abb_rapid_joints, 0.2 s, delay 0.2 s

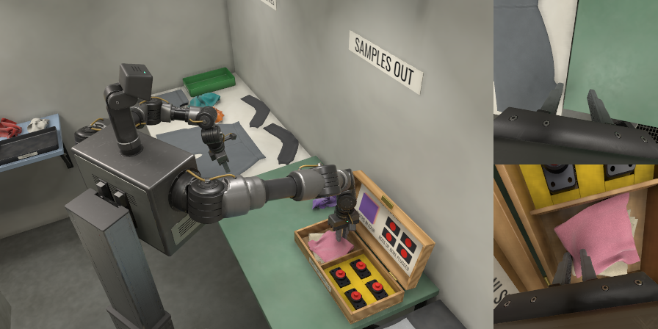R joints 76 30 -126 51 -50 17 -119, 578 -413 48, -5 2 -100, -86 50 6, 17. L joints 75 24 -94 83 -70 -24 111, 598 185 147, 25 0 -97, -55 -82 -14, 46. Torso joints 924. Base. Camera -523 -954 1376, 59 53 -61, 61 -79 -9
T_ROB_R: MoveAbsJ [76.5,30.1,-125.6,51.5,-50.1,17.4,-119.5], vmax, fine, tool0;
T_ROB_R: g_MoveTo 17.4;
T_ROB_L: MoveAbsJ [75.3,24.0,-94.0,83.1,-70.0,-24.4,110.8], vmax, fine, tool0;
T_ROB_L: g_MoveTo 46.4;
Set_torso [923.9];
Set_base [0.0,0.0,0.0];

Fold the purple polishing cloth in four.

T_ROB_R: MoveAbsJ [77.0,29.7,-126.1,50.0,-50.5,18.6,-120.1], vmax, fine, tool0;
T_ROB_R: g_MoveTo 25.4;
Set_base [-0.1,0.0,0.0];
